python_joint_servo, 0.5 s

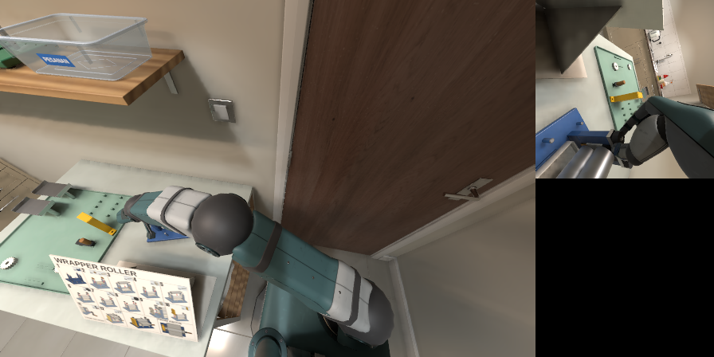R joints -80 52 74 9 -41, 204 729 158, 43 17 -89, -36 93 1, 8, tips 14 31 124, 15 64 126, 7 44 69. Torso joints 660. Base. Camera 12 190 803, 59 13 -80, 21 -98 0
arm.servo_j([-1.390, 0.903, 1.283, 0.163, -0.712])
arm.gripper.move(0.008)
arm.move_thumb(0.014, 0.031, 0.124)
arm.move_index(0.015, 0.064, 0.126)
arm.move_middle(0.007, 0.044, 0.069)
torso.move(0.660)
base.move(0.000, 0.000, 0.000)

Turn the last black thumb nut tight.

arm.servo_j([-1.347, 0.953, 1.133, 0.404, 0.072])
arm.gripper.move(0.000)
arm.move_thumb(0.019, 0.047, 0.119)
arm.move_index(0.019, 0.044, 0.119)
arm.move_middle(0.007, 0.044, 0.063)
base.move(0.000, 0.000, -0.001)
